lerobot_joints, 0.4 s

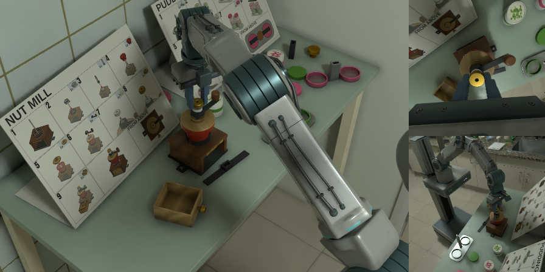R joints -4 50 -32 65 26 71 166, 687 -134 190, 0 0 -100, -21 -98 0, 29. Torso joints 545. Camera -113 550 1095, 54 -47 -70, -67 -74 -1
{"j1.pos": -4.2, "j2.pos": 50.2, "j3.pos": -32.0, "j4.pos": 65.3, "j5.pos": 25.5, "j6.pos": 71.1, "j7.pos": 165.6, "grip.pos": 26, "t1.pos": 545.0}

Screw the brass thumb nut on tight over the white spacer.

{"j1.pos": -3.9, "j2.pos": 50.0, "j3.pos": -31.4, "j4.pos": 65.3, "j5.pos": 25.1, "j6.pos": 71.0, "j7.pos": 163.4, "grip.pos": 40, "t1.pos": 545.0}
